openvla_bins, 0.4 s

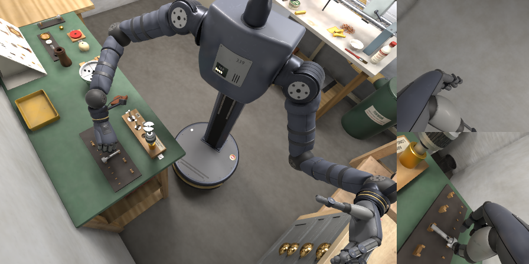R -384 67 909, -38 61 70, 59 74 -32, 10, tips 15 29 125, 15 65 126, 6 43 74, -10 40 66, -22 39 60. L 278 197 445, -99 -11 -12, 0 -76 66, 96, tips 15 12 123, 21 -106 124, 4 -106 125, -13 -107 122, -28 -104 102. Base. Camera 962, 12 -46 -88

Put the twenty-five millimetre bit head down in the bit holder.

124 142 130 106 94 137 28 128 128 128 128 128 128 128 128 128 128 128 128 128 128 128 128 128 128 128 128 128 255 128 128 128 128 128 128 128 128 128 128 128 128 128 128 128 128 128 128
